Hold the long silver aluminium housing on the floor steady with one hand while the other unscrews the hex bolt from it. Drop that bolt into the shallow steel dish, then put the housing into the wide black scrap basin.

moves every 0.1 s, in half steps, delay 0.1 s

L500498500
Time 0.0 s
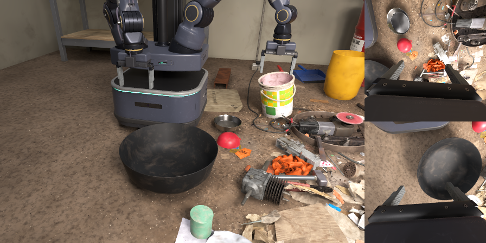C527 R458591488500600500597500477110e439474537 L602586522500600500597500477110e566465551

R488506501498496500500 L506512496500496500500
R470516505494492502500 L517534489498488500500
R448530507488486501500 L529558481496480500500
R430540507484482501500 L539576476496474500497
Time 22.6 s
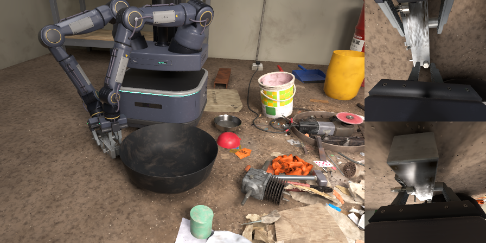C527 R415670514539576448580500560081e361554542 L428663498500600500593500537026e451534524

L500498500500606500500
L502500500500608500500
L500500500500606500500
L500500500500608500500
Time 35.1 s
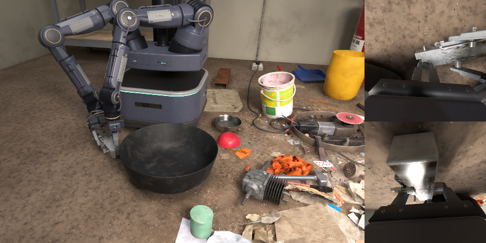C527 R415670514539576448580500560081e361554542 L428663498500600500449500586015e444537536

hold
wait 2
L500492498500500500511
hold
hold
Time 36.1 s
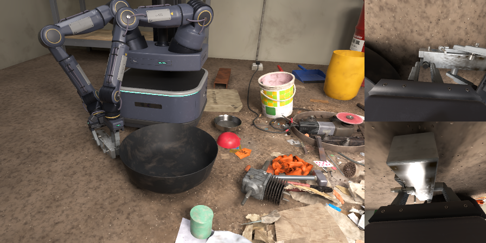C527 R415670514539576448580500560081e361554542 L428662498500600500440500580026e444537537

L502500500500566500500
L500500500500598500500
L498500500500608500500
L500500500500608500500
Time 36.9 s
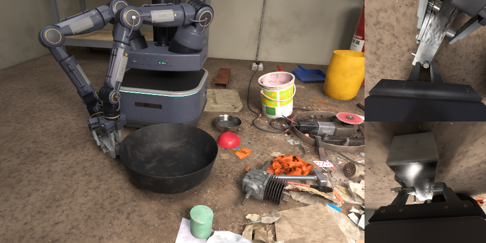C527 R415670514539576448580500560081e361554542 L428662498500600500571500571026e449534526

L502498500500606500500
L500498500500606500500
L500500500500608500500
L500500500500606500500
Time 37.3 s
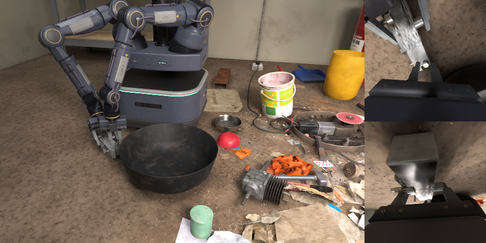C527 R415670514539576448580500560081e361554542 L428662498500600500600500497026e453533521

L500500500500606500500
L500498500500606500500
L500498500500606500500
L502500502502608500500
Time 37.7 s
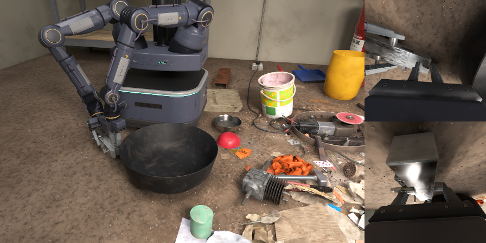C527 R415670514539576448580500560081e361554542 L428662498500600500575500434026e456533517

L500500502502608500500
L500500500500606500500
L500500500498604500500
L500500500500604500500
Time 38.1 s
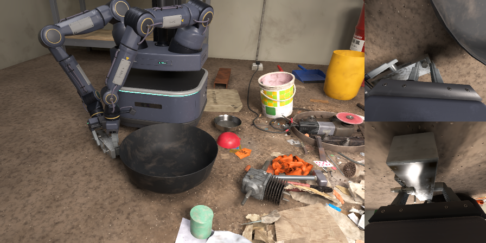C527 R415670514539576448580500560081e361554542 L428663498500600500503500400026e462534512

L500498500500606500500
L502498500500606500500
L500500500500608500500
L500500500500608500500
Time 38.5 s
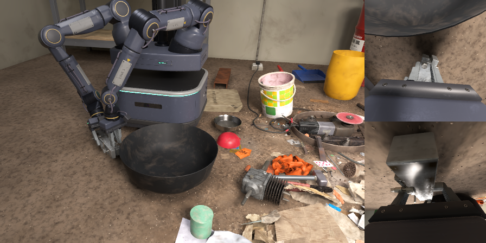C527 R415670514539576448580500560081e361554542 L428663498500600500424500435026e468537506

L500500500500608500500
L500500500500582500500
L500498500500540502500
hold
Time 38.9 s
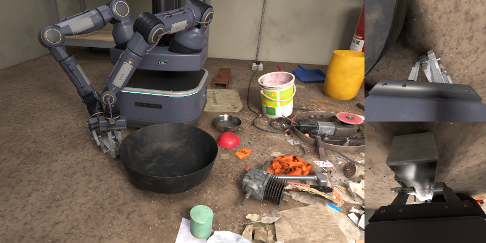C527 R415670514539576448580500560081e361554542 L428663498500600500401500486026e471539504

hold
L500500500500498500473
hold
hold
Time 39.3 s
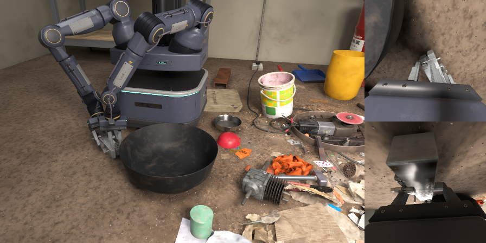C527 R415670514539576448580500560081e361554542 L428663498500600500401500488026e471539504

hold
hold
hold
L498498502500476500500
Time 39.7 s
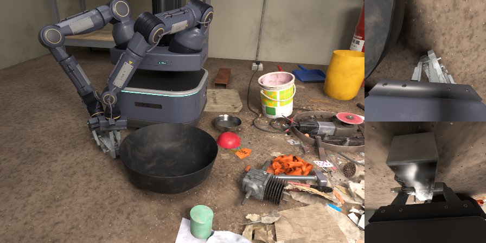C527 R415670514539576448580500560081e361554542 L429663498500600500401500488015e471539504

L498498502500434500500
L498498502500404502500
L496498502500392502500
L496498500500390502500
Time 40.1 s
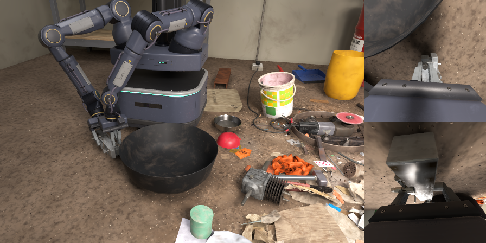C527 R415670514539576448580500560081e361554542 L429663498501600500426500432015e468537506

L496498500500392502500
L496498500500390502500
L496498500500392502500
L496498498500390502500
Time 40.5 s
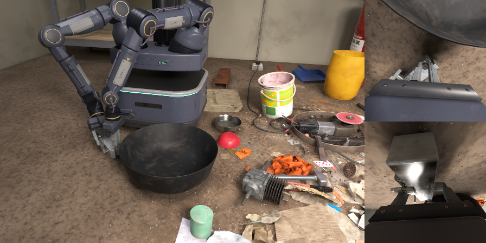C527 R415670514538576448580500560081e361554542 L429663499500600500498500400015e463535511

L496498498498392500500
L496498496498390500500
L496498496498390502500
L496498496498388502500
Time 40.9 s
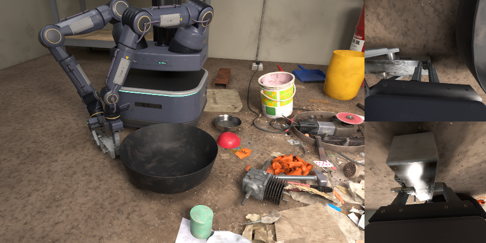C527 R415670514538576448581500559081e361554542 L429663499501600501563500423015e459534514

L498498494498394500500
L498498494498392500500
L500498494498388500500
L500498492496392500500
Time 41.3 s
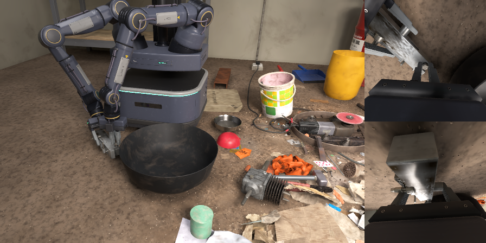C527 R415670514538576448581500559081e361554542 L428663499500600501600500492015e454533519

L502498492496394500500
L502498494498392500500
L504496494498390500500
L504496494498392498500
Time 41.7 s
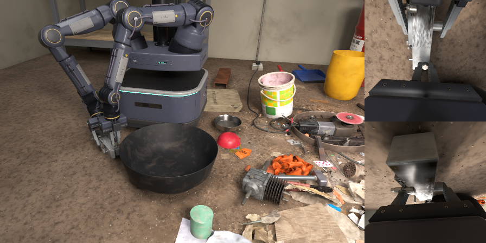C527 R415670513538576448581500559081e361554542 L428663499500600501575500566015e450534525

L504496496498390498500
L504496496498392498500
L506496496498390500500
L506496498500390500500
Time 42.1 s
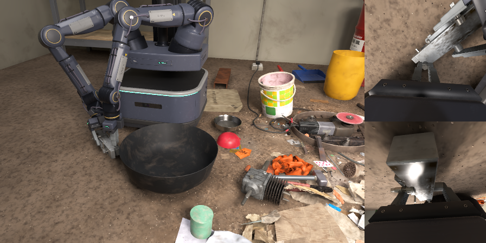C527 R415670513539576448580500560081e361554542 L428662498500600500504500600015e446535531

L504496498500392498500
L504496498500416498500
L504498500498460498500
hold
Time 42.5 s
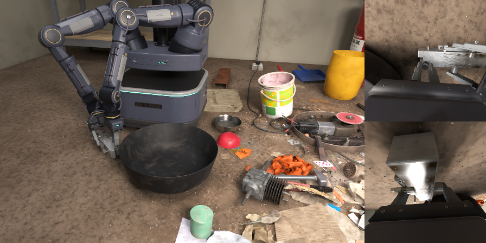C527 R415670514539576448580500560081e361554542 L428662498499600500441499581015e444536536

L502498500500498500500
hold
hold
L502482500
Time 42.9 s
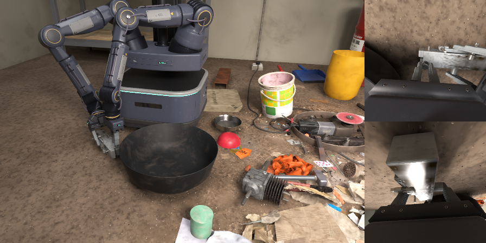C527 R415671514539576448580500560081e361554542 L428662498499600500439500580015e444536537

L502462500
L502438500
L502420500500498500500
L506406498
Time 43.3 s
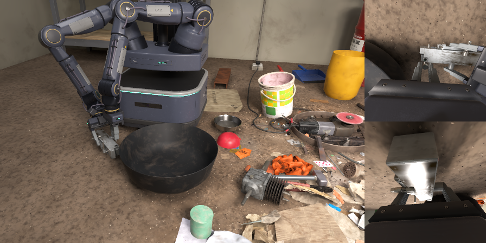C527 R415671514539576448580500560081e361554542 L429652498499600500439500580015e443529537

L518404499500496498500
L548418496
L578444496500496500500
L598472493500496500500e538448460
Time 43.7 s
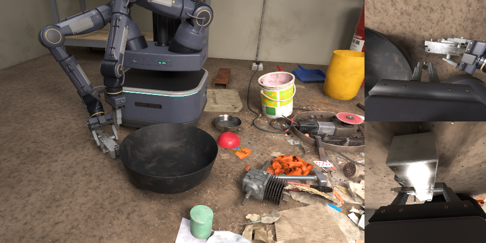C527 R415671514539576448580500560081e361554542 L436634497500600500438500578015e445511540

L607490491500496500500e543464448
L609498491500496500500e551472436
L611498491500496500500e564474427
L607500491e572478425
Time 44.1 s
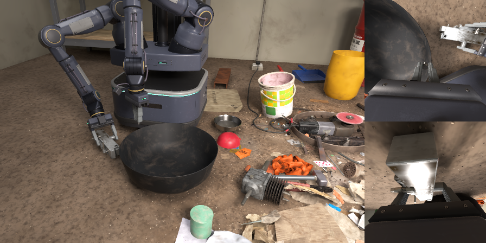C527 R415671514539576448580500560081e361554542 L458631496499600500435500576015e455501528

L609500491500496498500e584482424
L609498491e594484427
L609498491500496500500e602488431
L609500491
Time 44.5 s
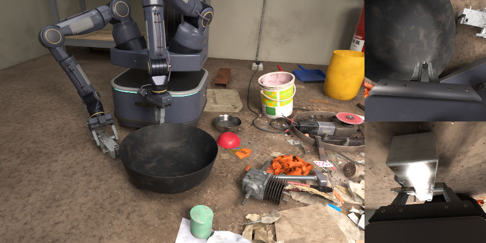C527 R415671514539576448580500560081e361554542 L482631494500600500433500574015e474497512

L608500493500496500500
L604500495500496500500
L604500497500496500500
L608502505500496500500
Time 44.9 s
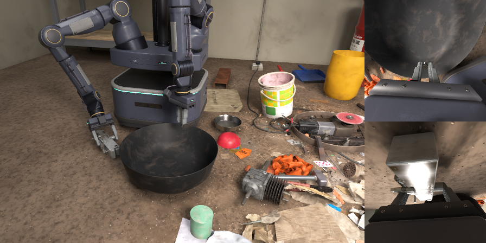C527 R415671514539576448580501560081e361554542 L505632492500600500431500573015e498495500

L605504513500496500500
L605508525500496500500
L598510537500496500500
L592512549500496500500
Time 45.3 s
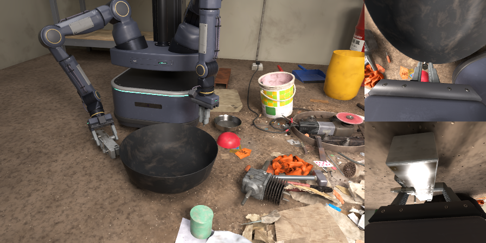C527 R415671514539576448580501560081e361554542 L528633496500600500429500570015e525496496

L587514562500494500500
L575516572
L564518583500496500500
L556520591500496500500
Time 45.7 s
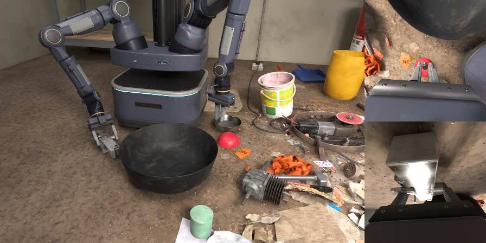C527 R415671514539576448580501560081e361554542 L546636510500600500427500568015e554500502

L543522594500496500500e598540553
L537522598500496500500e589546558
R500496502 L531522600500496500500e587546566
R500478502 L531522602502496500500e582548578
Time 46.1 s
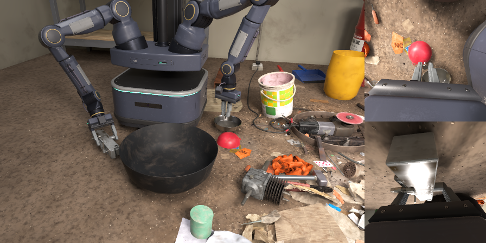C527 R415671514539576448580501560081e361554542 L555641531500600500425500566015e577508514

R500452502 L529524602500496500500e574548582
R500420498 L531524602500496500500e566546589
R498398500 L529528596500496500500
R500390498 L524542579
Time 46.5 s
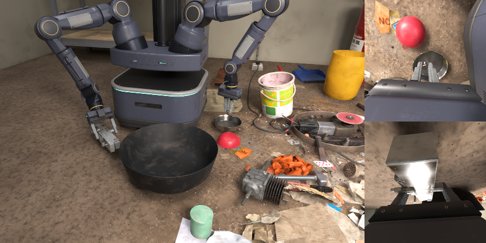C527 R414659514538577449580500560081e360546540 L562647553500600500423500564015e593518533

R500396498 L517556563500496498500
R502414500 L512566541
R500440500 L505568518502496500500
R500468500 L502560504
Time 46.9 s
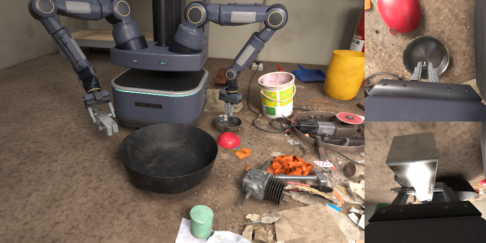C527 R414640514538577449580500560081e359525540 L565659564500600500422500562015e601532547

R500486500 L500548502
L500526500
R500496500
hold
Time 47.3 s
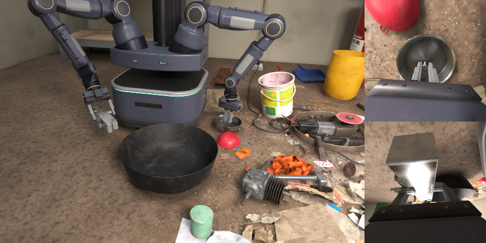C527 R415637514539577449580500560081e359521540 L565668565500600501421500562015e600542547

hold
L500500500498500500529
hold
hold
hold
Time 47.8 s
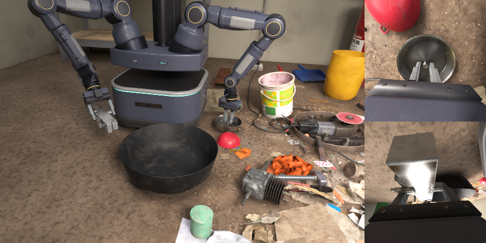C527 R415637514539577449580500560081e359522540 L565668565500600500421500562029e601542548

hold
hold
R502492500 L500496500
R510476493 L502478500
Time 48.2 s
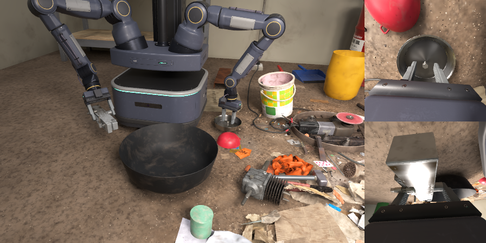C527 R415637514539577449580500560081e359521540 L565668565500600500421500562044e601541548

R523458485 L506454500
R545450472498498500500 L510428498
R566452461 L510412496
R581466450498496500500 L512404497
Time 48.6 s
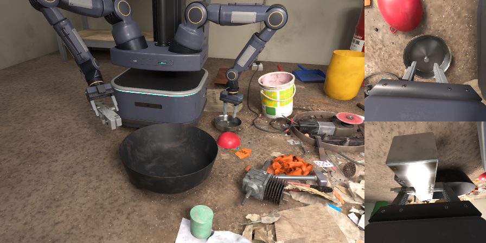C527 R424629508539577449580500560081e368513534 L567653564500600500421500562044e601526549

R587484446498492500500 L510408498
R589494446498492498500 L508428498
R593494447498494498500 L506448498
R589494448498494500500 L502476500
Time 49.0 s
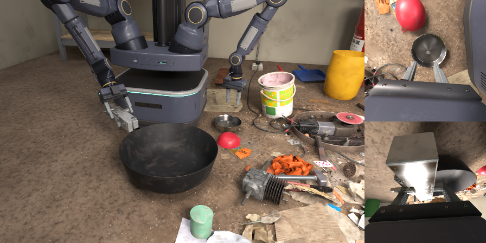C527 R444628496541577451577500564081e386512522 L569637564500600500421500562044e598508551

R589492446498494500500
R591492444498492500500
R587492446498494500500
R587492446498494498500 L500498500
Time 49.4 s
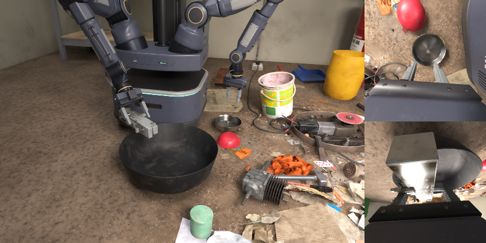C527 R463628484543577453573500568081e404512515 L569637564500600500421500562044e598507551

R589492446498494498500
R589492446498494500500
R587498446498494500500
R576520452496494500500
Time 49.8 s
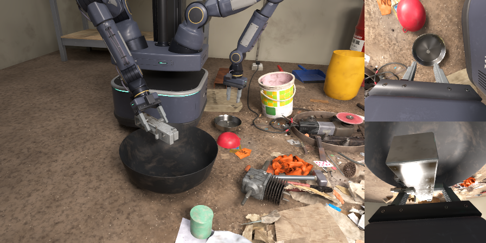C527 R481628474546577455570500571081e417513513 L569637564500600500421500562044e598507551

R562546459
R535574478498498498500
R510592491
R496602498
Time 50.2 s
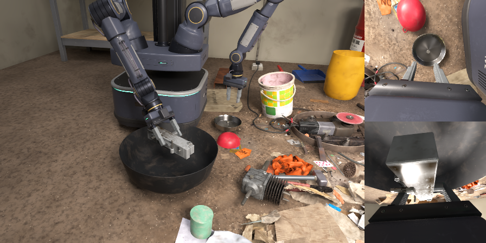C527 R493644467548576456568499573081e429532511 L569637564500600500421500562044e598507551

R496598500
R494586502
R494572500
R494554500
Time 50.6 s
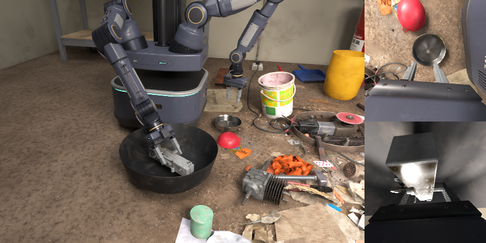C527 R493664467548576456568499573081e428554514 L569637564500600500421500562044e598507551

R494532500
R494512500
hold
hold
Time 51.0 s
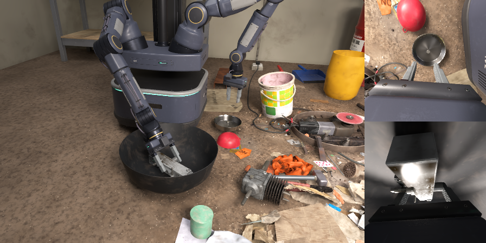C527 R492669467548576456568500573081e427560516 L569637564500600500421500562044e598507551

R498496500500500502500
hold
hold
R500498498500500500523
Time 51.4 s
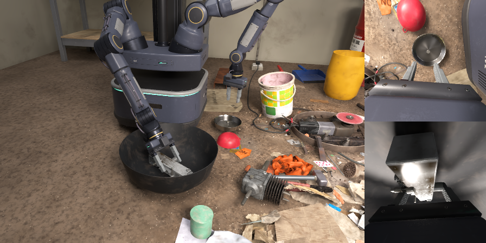C527 R492669467547576456568500573081e428559515 L569637564500600500421500562044e598507551

hold
hold
R498498502
hold
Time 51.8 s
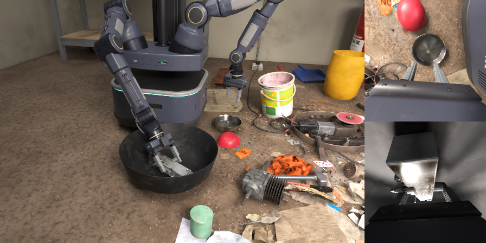C527 R492669466547576456568500573096e428559515 L569637564500600500421500562044e598507551

hold
R500496502
R500478502
R500452500
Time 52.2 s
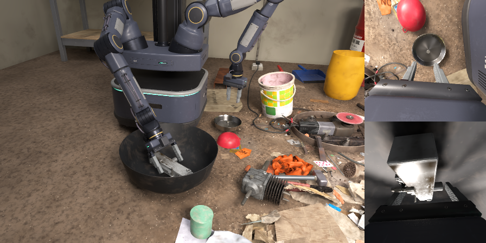C527 R492669467547576456568500573104e428559515 L569637564500600500421500562044e598507551

R500426500
R498410504
R492402510
R483402515
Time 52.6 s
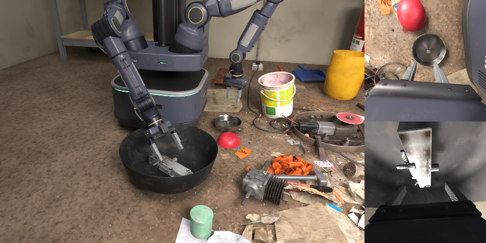C527 R491650468547576456568500573104e428537511 L569637564500600500421500562044e598507551

R479404521e476400501
R479414523
R481430517
R487454511
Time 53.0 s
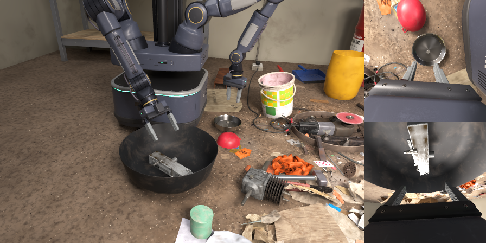C527 R487633471547576456568500573104e425521512 L569637564500600500421500562044e598507551

R492474508
hold
hold
hold
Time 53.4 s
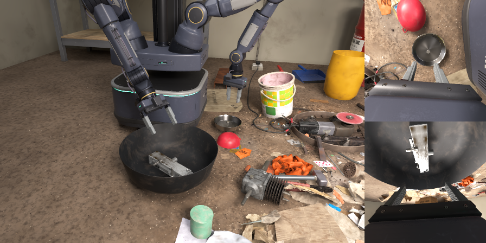C527 R486628473547576456568500573104e423515513 L569637564500600500421500562044e598507551

hold
hold
R500498500
hold
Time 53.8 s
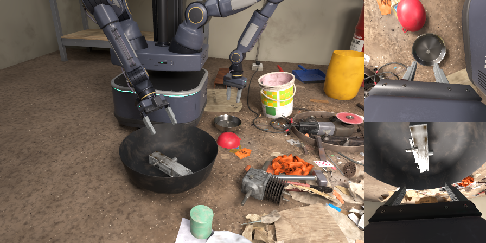C527 R486628473547576456568500573104e423515513 L569637564500600500421500562044e598507551

hold
hold
hold
hold
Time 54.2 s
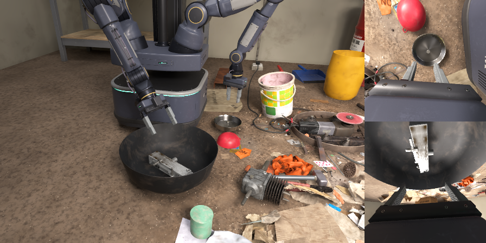C527 R486628473547576456568500573104e423515513 L569637564500600500421500562044e598507551

done
